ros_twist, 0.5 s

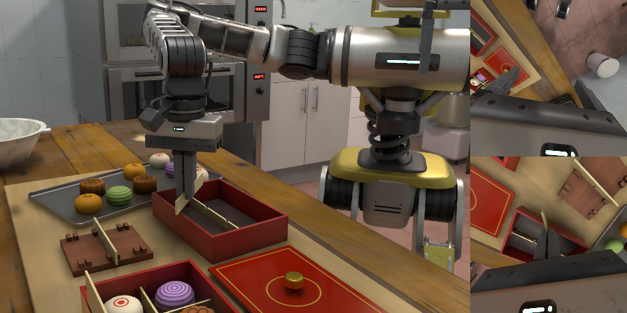R 452 -329 107, 0 0 -100, 6 -100 0, 2. L 398 68 312, 0 0 -100, 0 100 0, 110. Base. Camera 1115 -53 386, -92 -27 -30, -28 96 1

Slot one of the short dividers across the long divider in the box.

right_twist: {linear: {x: -0.052, y: 0.072, z: -0.020}, angular: {x: 0.00, y: -0.01, z: -0.71}}
right_gripper: {position: 0.000}
left_twist: {linear: {x: 0.000, y: 0.000, z: 0.000}, angular: {x: 0.00, y: 0.00, z: 0.00}}
left_gripper: {position: 0.110}
cmd_vel: {linear: {x: 0.000, y: 0.000}, angular: {z: 0.000}}
